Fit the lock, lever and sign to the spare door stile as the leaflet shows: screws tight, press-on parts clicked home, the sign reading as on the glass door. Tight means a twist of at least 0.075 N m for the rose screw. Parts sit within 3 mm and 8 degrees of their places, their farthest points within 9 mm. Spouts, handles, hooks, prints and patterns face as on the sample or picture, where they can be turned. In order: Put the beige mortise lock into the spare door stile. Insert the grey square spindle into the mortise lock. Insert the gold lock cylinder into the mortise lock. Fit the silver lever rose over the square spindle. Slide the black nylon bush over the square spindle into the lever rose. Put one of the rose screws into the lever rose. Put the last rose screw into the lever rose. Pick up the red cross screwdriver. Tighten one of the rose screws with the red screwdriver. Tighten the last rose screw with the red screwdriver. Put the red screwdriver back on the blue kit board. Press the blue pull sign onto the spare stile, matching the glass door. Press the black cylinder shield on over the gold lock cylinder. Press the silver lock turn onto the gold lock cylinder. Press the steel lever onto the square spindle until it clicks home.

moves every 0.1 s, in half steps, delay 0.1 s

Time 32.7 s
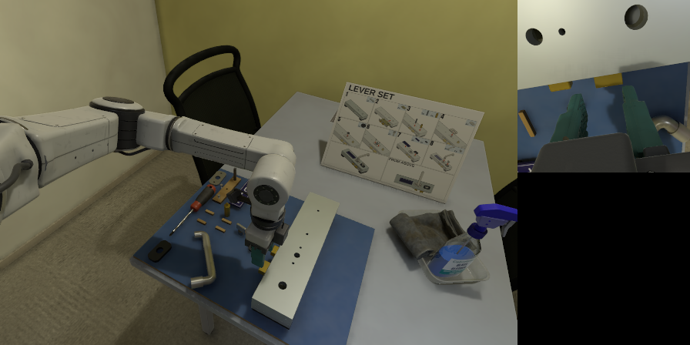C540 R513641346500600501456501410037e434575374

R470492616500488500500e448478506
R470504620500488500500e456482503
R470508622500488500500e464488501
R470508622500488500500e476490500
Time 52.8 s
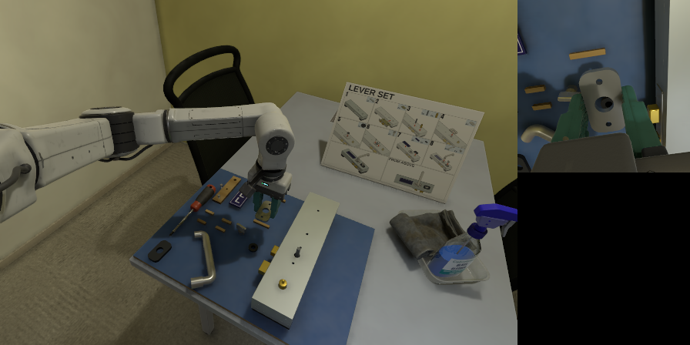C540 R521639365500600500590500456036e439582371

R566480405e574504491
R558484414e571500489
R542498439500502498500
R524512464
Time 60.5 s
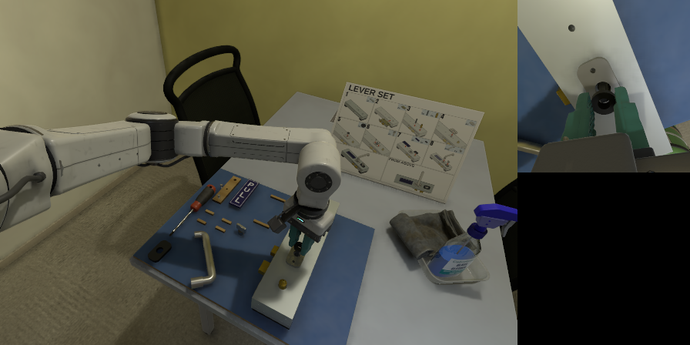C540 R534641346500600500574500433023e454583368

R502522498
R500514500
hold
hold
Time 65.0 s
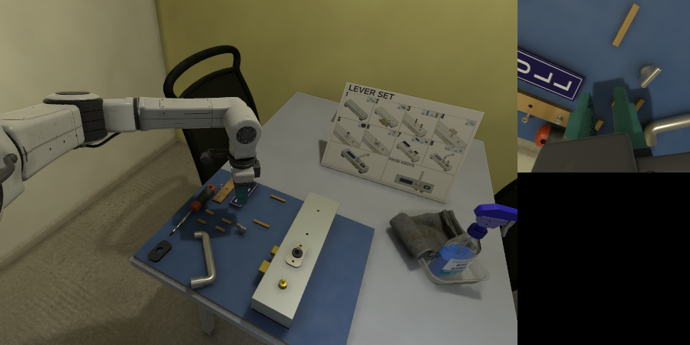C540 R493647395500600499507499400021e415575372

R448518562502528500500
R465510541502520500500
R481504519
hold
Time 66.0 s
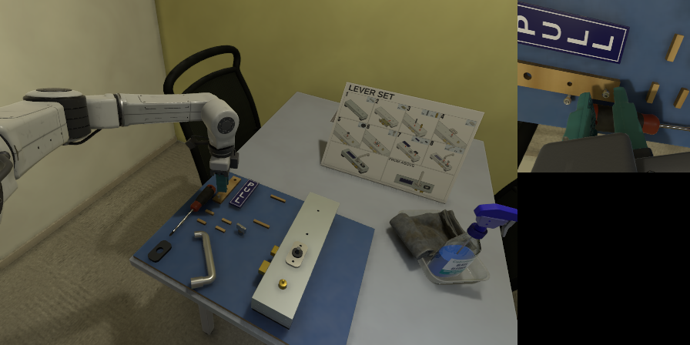C540 R485650404500600500492500400021e411574371

hold
hold
R496514500
R494530500
R494536498
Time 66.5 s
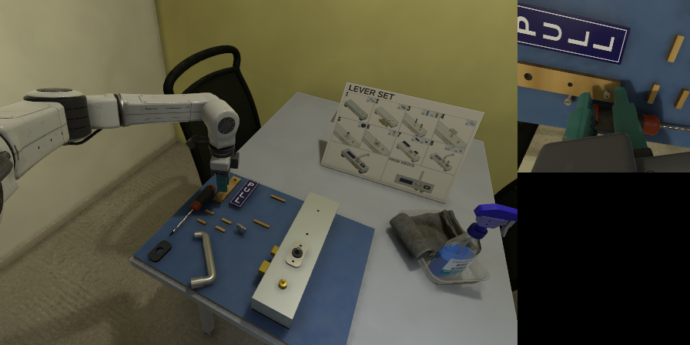C540 R484652404500600500492500400021e411576370

R496532500
R498528500500502502500
R500524500500502502479
R500514498500500500500
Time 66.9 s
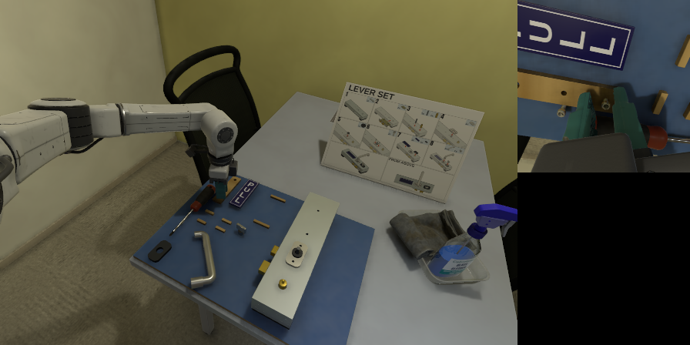C540 R484659405500600500491500400021e412579370

hold
hold
hold
hold
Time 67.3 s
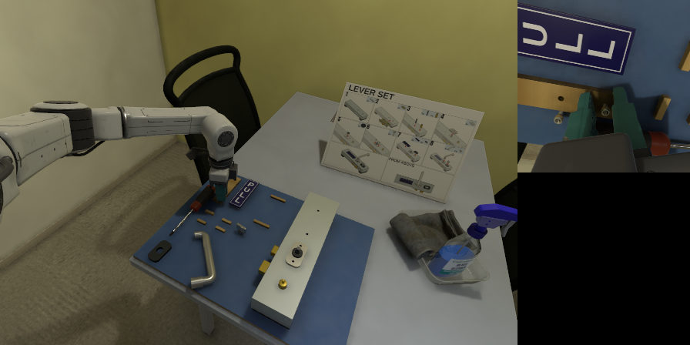C540 R484660404500600500492500400011e412579369

hold
hold
R500496500
R502478496500504500500
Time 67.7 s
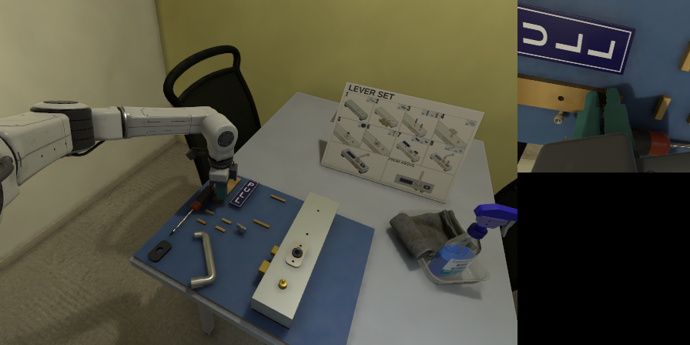C540 R484660404500600500492500400008e412579369

R509460485500510500500
R531456458500532500500e505472512
R555462426500554500500e519474515
R568468407500568500500e533480516
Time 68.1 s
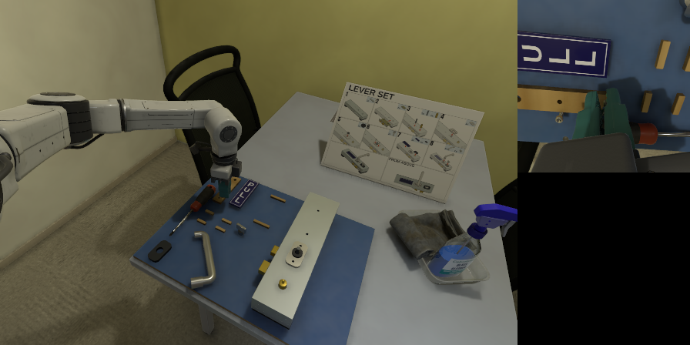C540 R492651393500600500464500407008e413574371

R571470403500572500500e543484515
R573470401498574500500e555482516
R573470399498574500500e565482516
R573472399500574500500e571482513
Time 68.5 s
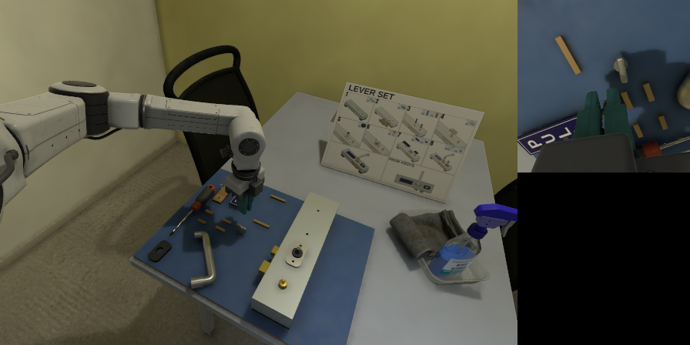C540 R505645374500600500424500434008e424571375

R573472399500574500500e579480511
R573470401500574500500
R571470401500574500500
R570472405500570500500
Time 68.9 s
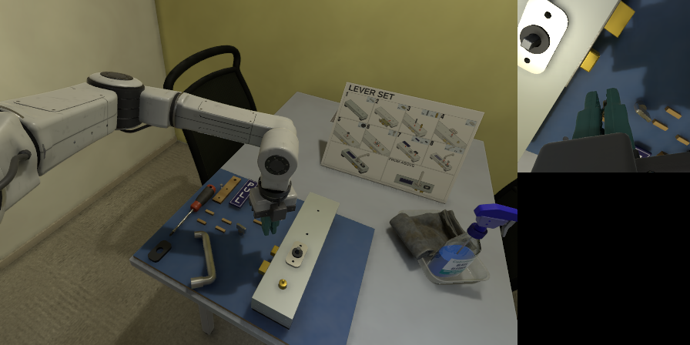C540 R521639353500600500401500484008e443567376

R562476411498564500500
R546494437498546500500
R528510464500526500500e539500491
R513512483500512498500e520500495
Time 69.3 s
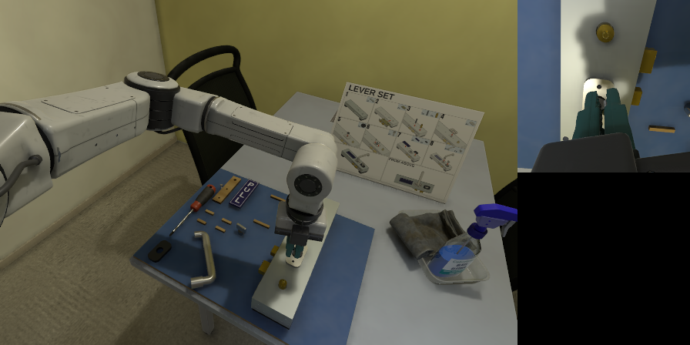C540 R531638338500600500402500521008e457566374

hold
hold
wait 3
R498498502
hold
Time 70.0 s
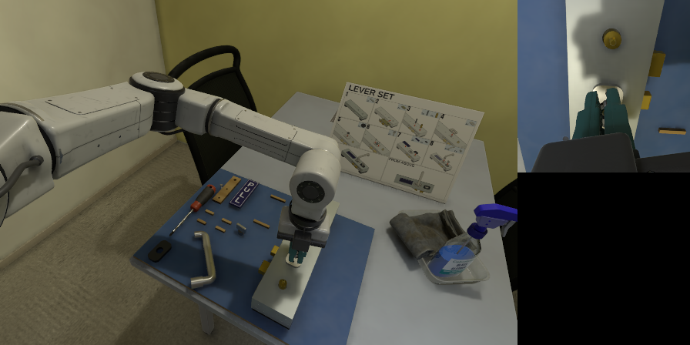C540 R531638338500600500402500521008e457565374

R498500500
hold
hold
R498508500
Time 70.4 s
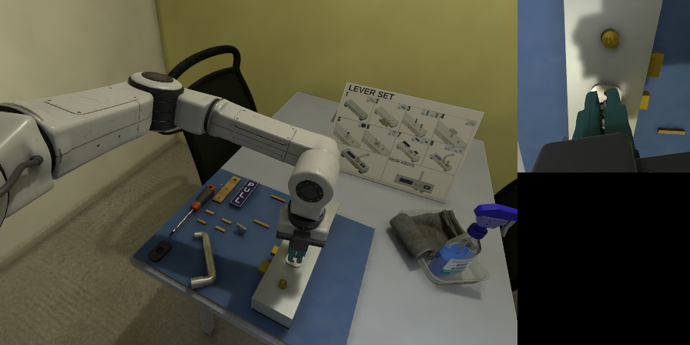C540 R531638338500600500402500521008e457566374

R496518502
R498522502
R500516500
R500508498
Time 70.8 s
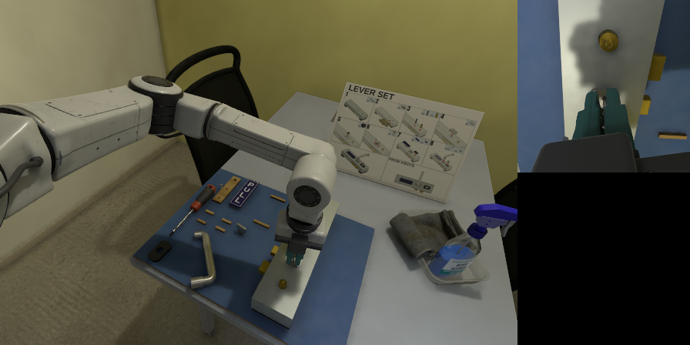C540 R530642339500600500402500521008e457568373

hold
R500504500
hold
R500502500
R500498502
R500494502
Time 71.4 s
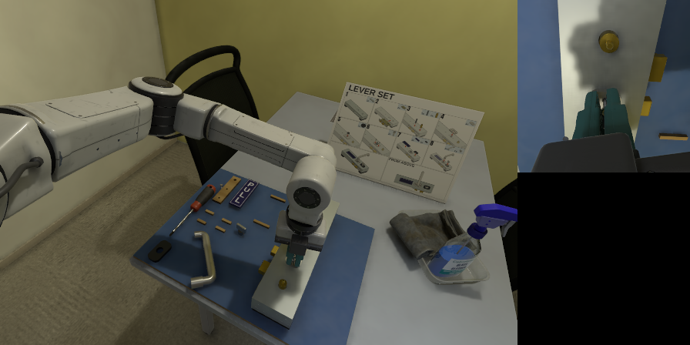C540 R531642339500600500402500521008e457568373

R500498502
R500506500
hold
R500504500
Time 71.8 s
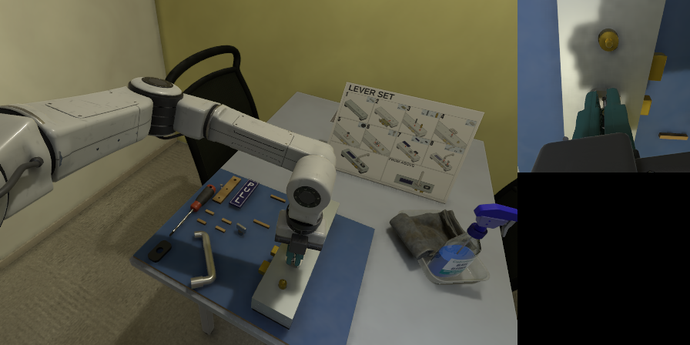C540 R531642339500600500402500521008e457568373

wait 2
R500498496
R500494494
R500498494
R500506498
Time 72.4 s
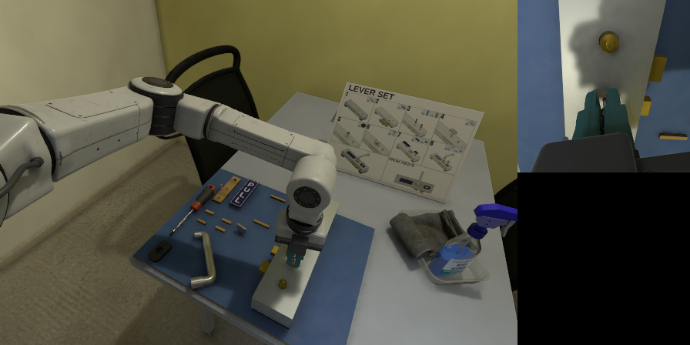C540 R530641338500600500402500521008e457568373

hold
hold
hold
R500502500
R500506500
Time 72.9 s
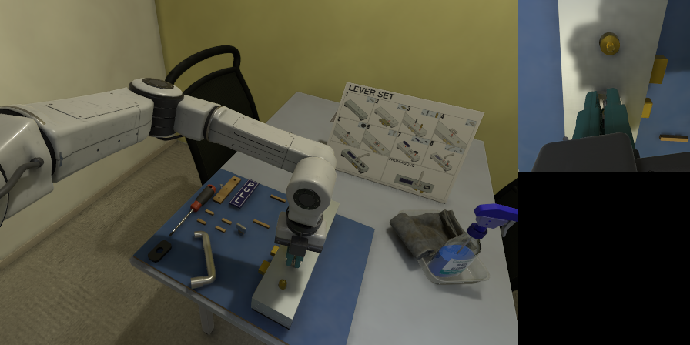C540 R530642338500600500402500521008e457568373

R500508500
R500506500
hold
R500502500
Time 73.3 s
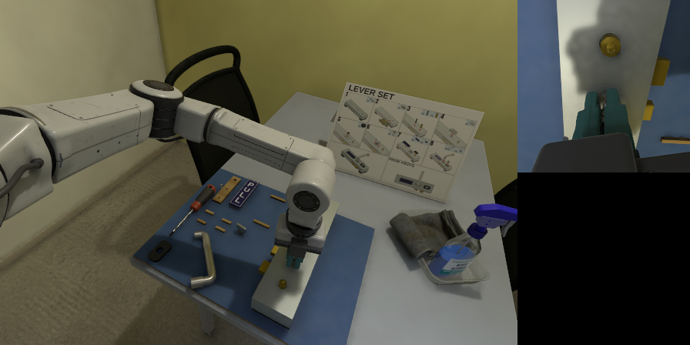C540 R531644338500600500402500521008e457569373

hold
hold
R500504500
R500508500500500500510
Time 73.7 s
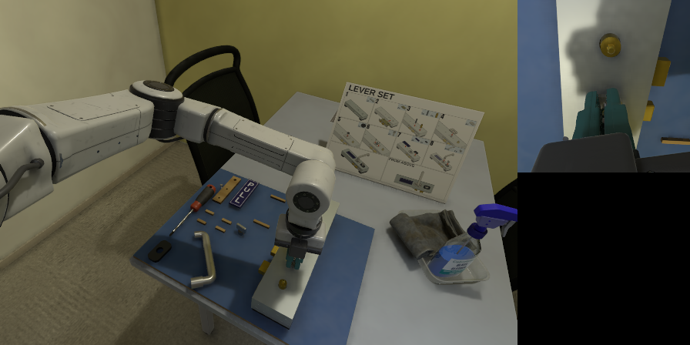C540 R531644338500600500402500521008e457570373

R500508500500500500508
hold
hold
hold
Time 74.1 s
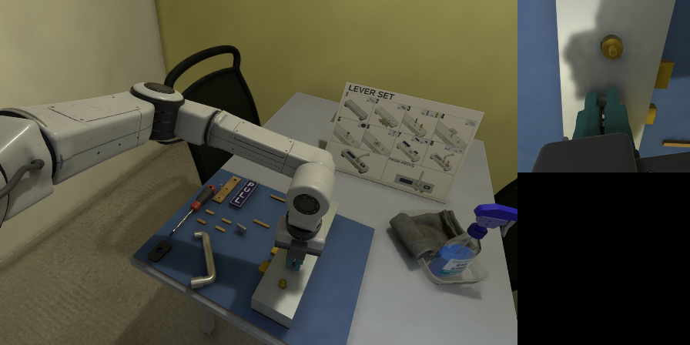C540 R531645338500600500402500521012e457570372

hold
R500494500
R500478500
R496458506500496500500
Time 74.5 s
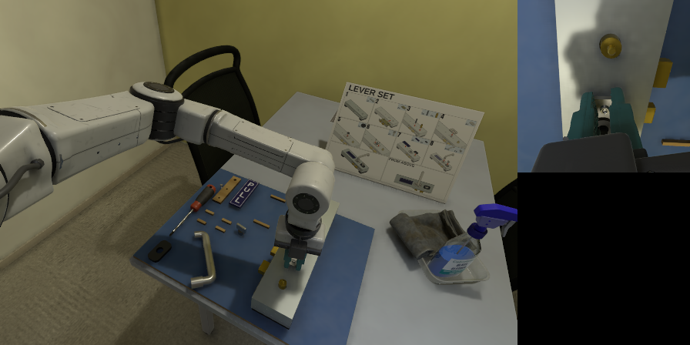C540 R531643338500600500402500521016e457569373

R482448529500482500500e473464516
R466452557500464500505e451470517
R452478582500448502500e429488515
R443508596500438502500e418504510
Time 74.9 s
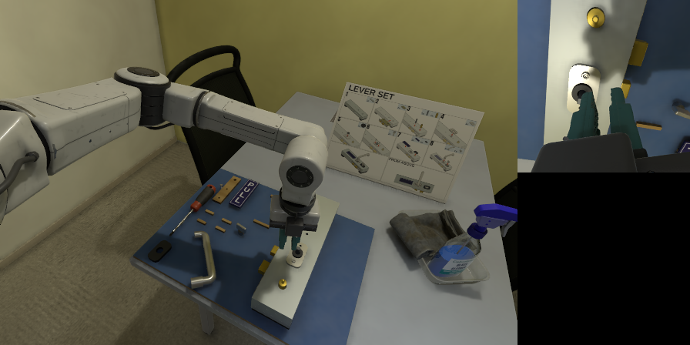C540 R524635349500600500400500497016e447564376

R439522604500434500500
R439524604500432500500
R439522606500432500500
R439522606500434500500e437510494
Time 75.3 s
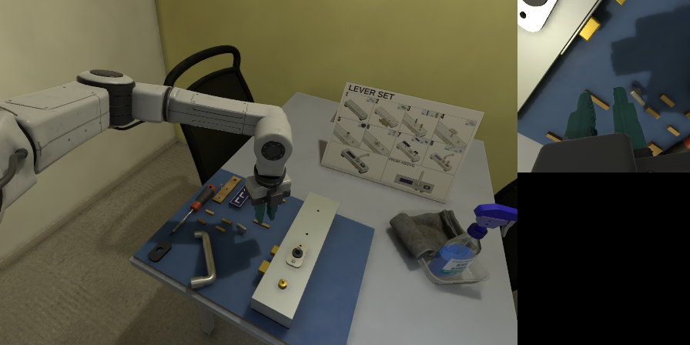C540 R510640375500600500417500444021e430568376

R437522605500434500500e443510492
R437524605502434500500e453512491
R439524604502434500500e463512491
R441522604500434500500e475512492
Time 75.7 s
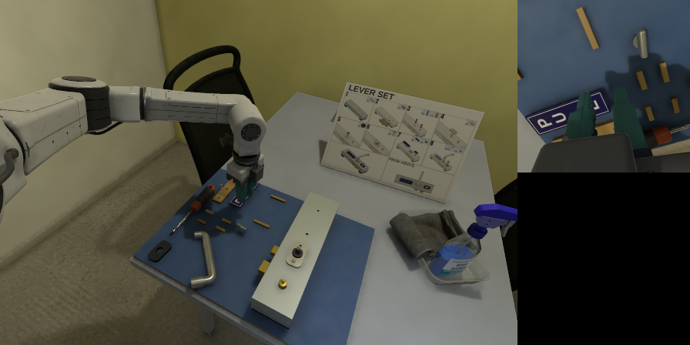C540 R497645398500600500454500411021e420570374

R443520598500436500500e483510493
R446520590500442500500
R459514571502456500500
R471510548502470502500
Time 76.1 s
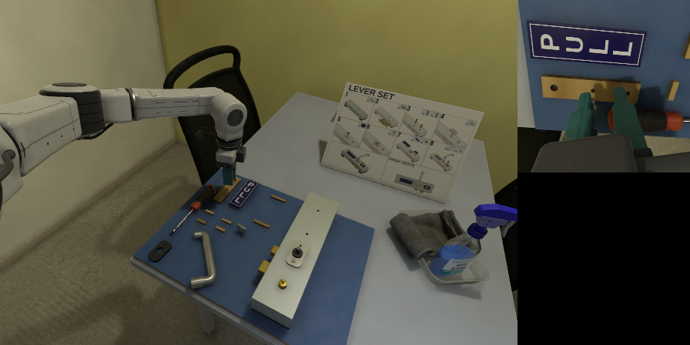C540 R486649415500600500490500400021e417572373

R486504523502484502500
R496502506
hold
hold
hold
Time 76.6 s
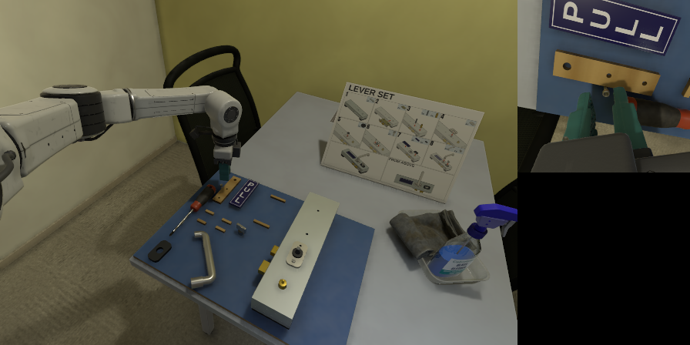C540 R485650417500600500495500400021e418573373

R498514500
R494528500
R494534498
R496530500
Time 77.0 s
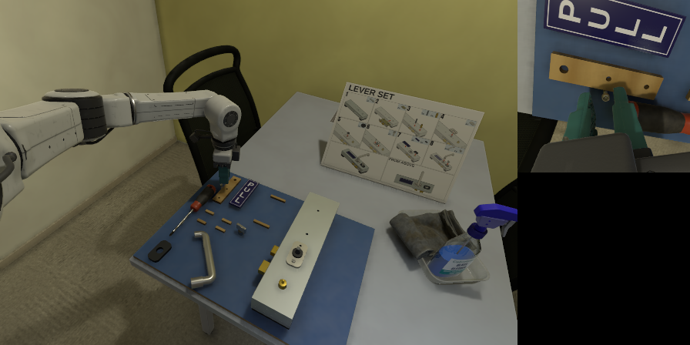C540 R484655417500600500495500400021e418575372

R498528500
R498524500500500498479
R500514498
R500504498500500500500
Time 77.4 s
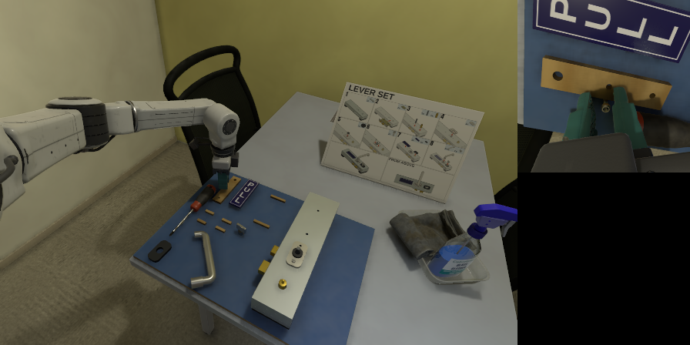C540 R484660417500600500495500400016e419578371

hold
hold
hold
R502496500
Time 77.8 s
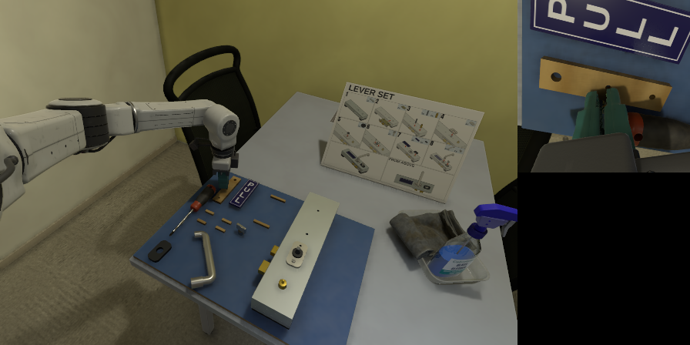C540 R484660417500600500495500400008e419578371

R502478498e494482506
R507456491500496500500
R530446466500486500500
R554452438500476500500
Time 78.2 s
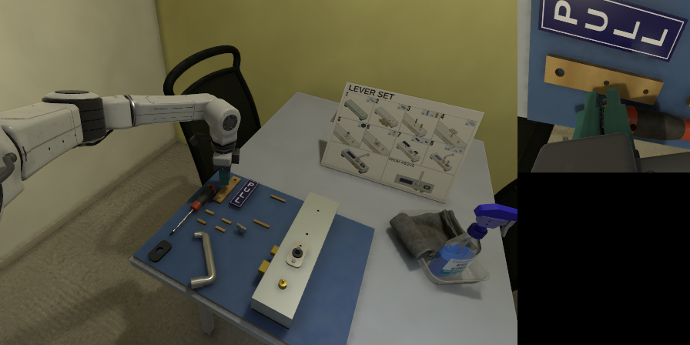C540 R489651412500600500502500400008e418574372

R572464417500468500500
R580474408498462500500e534498506
R583480402498460500500e547502507
R582480404500460500500e552506504
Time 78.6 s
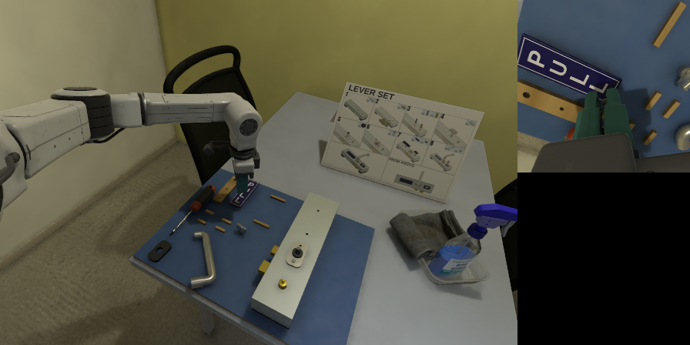C540 R505646392500600500529500404008e424574374

R581480402500462500500e560508502
R583480402498462500500e568508499
R584480404498460500500e574512495
R582480404500460500500e578510493
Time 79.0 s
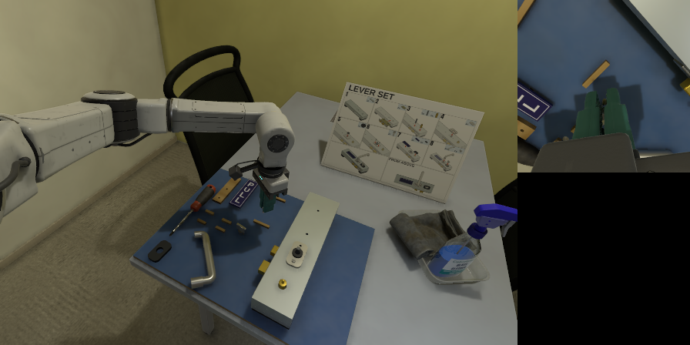C540 R523641371500600500555500416008e439576373

R580482406500462500500e579508488
R574484415500466498500e577504487
R558486434500472498500e561504486
R539490455500482500500
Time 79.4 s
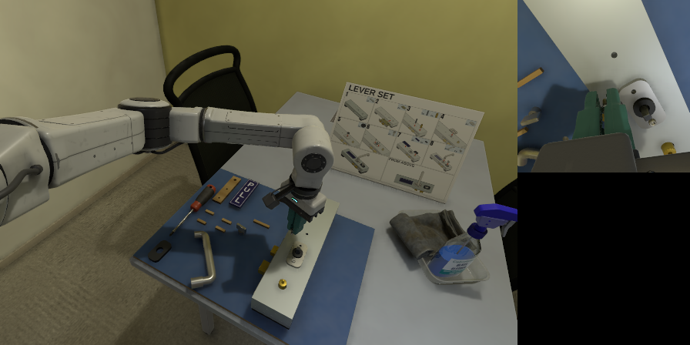C540 R536638356500600500571500430008e454577371

R518496477498490500500
hold
R500498500
hold
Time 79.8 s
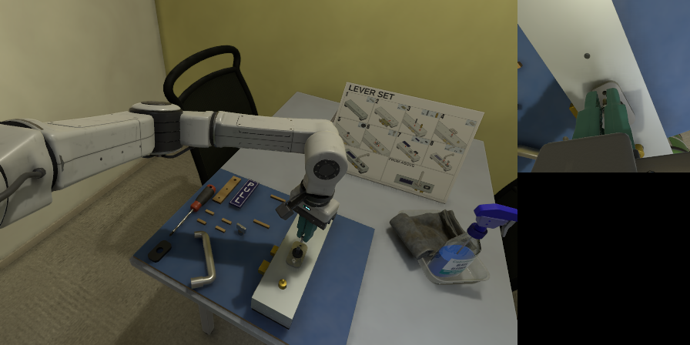C540 R538638353500600499574500433008e457577370

R500502500
R498510500
R498518500
R500520502
R500518502
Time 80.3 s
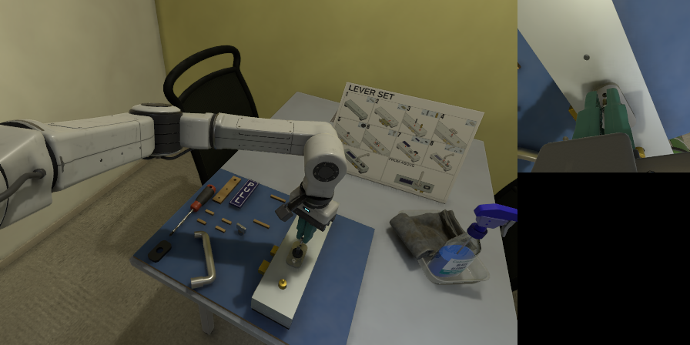C540 R538640353500600499574500433008e457579369

hold
hold
hold
R500502498
R502504498
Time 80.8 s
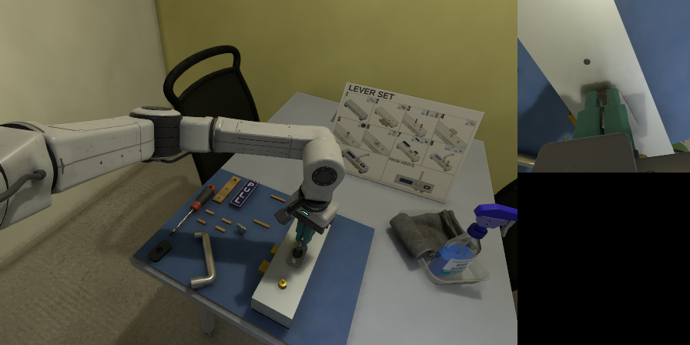C540 R538642353500600499574500433008e457580369

R502508498
R500508500
hold
hold
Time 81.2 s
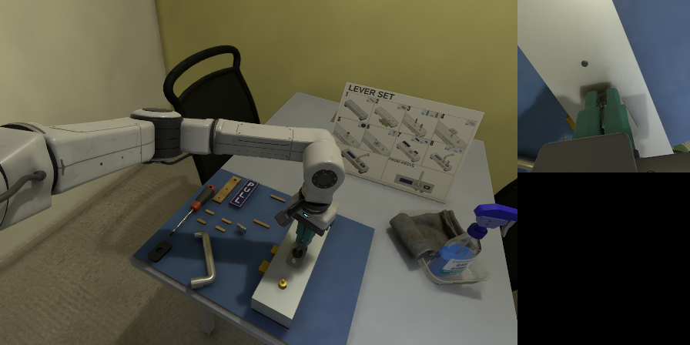C540 R538644353500600499574500433008e457581368

hold
R500504500
R500510500502500500510
R500508500502500500508
hold
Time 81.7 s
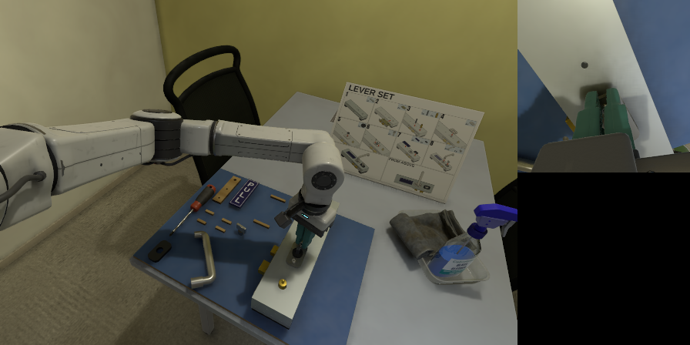C540 R538645353500600500574500433008e457581368

hold
hold
hold
R498496500
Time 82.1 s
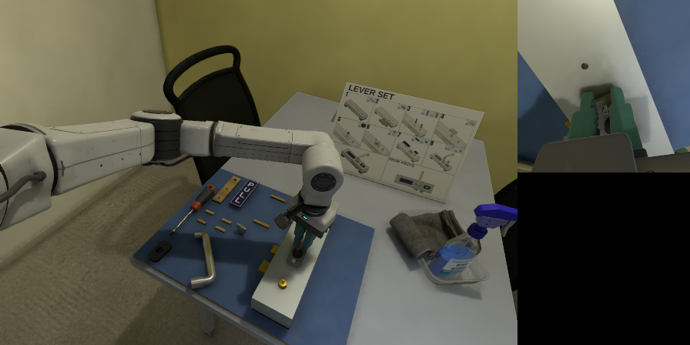C540 R538645353500600500574500433016e457581368

R494480502
R485466509500498500530
R454474529500496500500e451486517
R419494550500492500500e415496518
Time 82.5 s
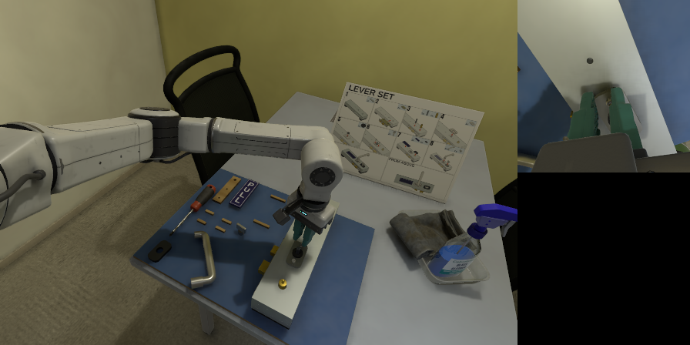C540 R534640356500600500575500434019e452579370

R400508563500490500500e395502513
R396512565498488500500e392504506
R394512565498488500500e394502497
R394512565500490500500e397502491
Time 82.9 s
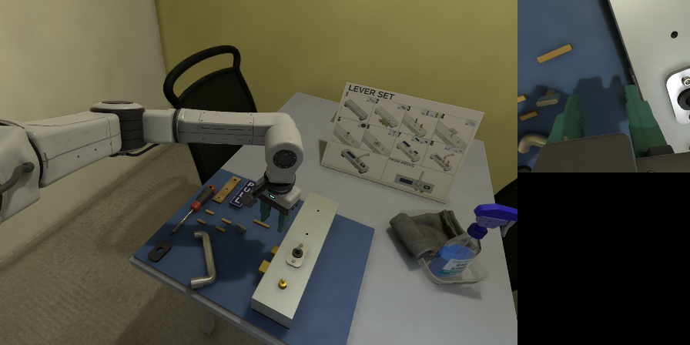C540 R515642368501600500580499440046e429580372

R394514565500490502500e401500487
R394514565500490502500e407498482
R394512565500488500500e410494478
R396512565500488500500
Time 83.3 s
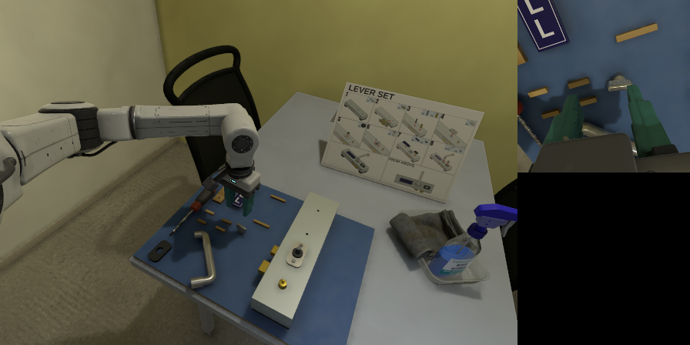C540 R489646384500600500585499447046e408579368

R400512563500490502500
R408510557500490502500
R427508543500492500500
R452506529
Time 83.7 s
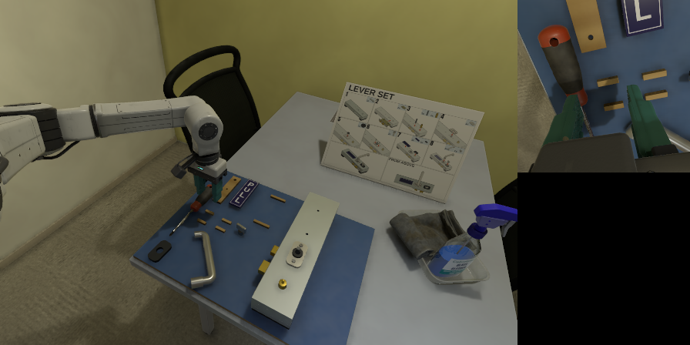C540 R472648395500600500588500453046e395579363

R477502516
hold
hold
hold
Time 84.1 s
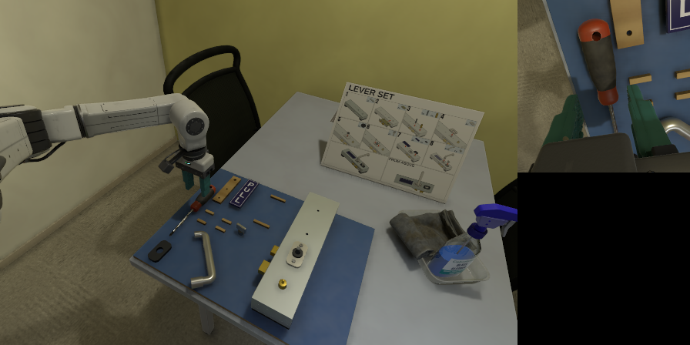C540 R467648398500600499588499453046e393579362

hold
hold
R502500498
R502500498500498500500
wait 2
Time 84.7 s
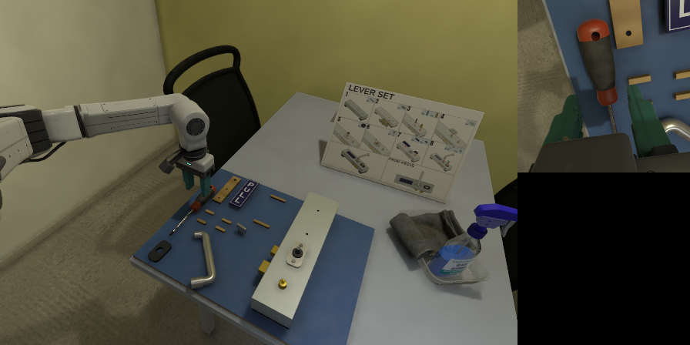C540 R467648398500600500589500454046e393579362

R502512504e506500504
R505526510e512504505
R507536512
R507540512
